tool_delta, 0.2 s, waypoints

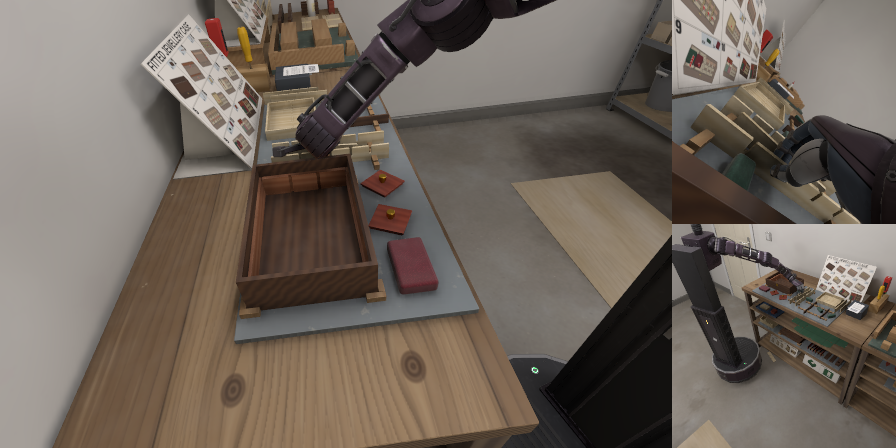R -71 410 688, -2 93 38, -4 -38 93, 5, tips 12 31 105, 20 48 106, 6 49 105, -8 34 55, -18 33 50. Base. Camera 1319, -5 68 73, 100 7 0

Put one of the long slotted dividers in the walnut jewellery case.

R500500500500500500495t500504500i500494500m500497500r500500500l501500500 B500500500
